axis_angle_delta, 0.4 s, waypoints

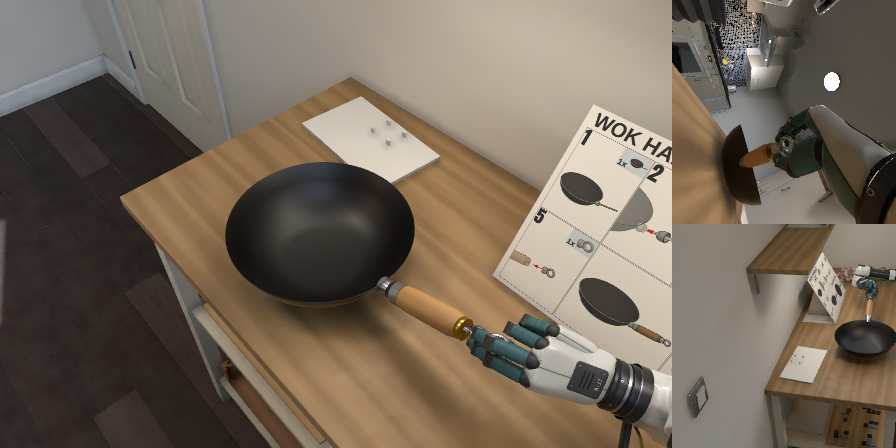R 536 -258 130, 45 84 -30, -52 52 68, 15, tips 14 30 124, 24 60 125, 6 61 125, -10 43 56, -22 42 51. Base. Camera 148 -221 732, 63 25 -74, 34 -94 -3

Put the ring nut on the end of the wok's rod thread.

position: 0.4 0.8 -0.4; rotation: 0.78 -0.08 -0.63 0.5; gripper: 0.2; thumb: 0.1 1.5 -0.4; index: -0.1 -0.8 -0.3; middle: 0.0 -0.9 -0.4; ring: 0.0 -0.1 0.0; little: 0.1 -0.1 0.1
base: 0.0 0.0 0.0
